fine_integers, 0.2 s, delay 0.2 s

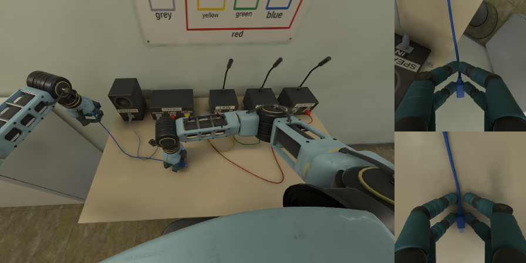R 375 -8 16, 1 -1 -100, 79 -61 1, 8, tips 19 -11 131, 19 13 131, -19 13 132, -19 -13 132. L 634 277 112, 32 3 -95, -26 96 -6, 0, tips 18 2 130, 19 -7 131, -19 -11 130, -19 11 131. Base. Head -17 55. Camera 123 -20 580, 54 -17 -82, -29 -96 0
37482,-796,1569,28101,13858,26,767,1859,-1133,13107,1857,1254,13083,-1857,1310,13192,-1857,-1334,13159,63364,27744,11187,-3831,27847,-230,0,1815,211,13002,1857,-678,13122,-1857,-1123,13018,-1857,1090,13061,0,0,0,-2982,9611

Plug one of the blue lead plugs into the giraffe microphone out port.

37485,-801,1562,28098,13856,35,20,1859,-391,13114,1857,668,13083,-1857,1313,13089,-1857,-1338,13057,63366,27748,11187,-3831,27847,-231,0,1846,-2587,10974,1857,3465,9544,-1857,2903,9948,-1857,-2964,9888,10,-2,1,-2992,9612
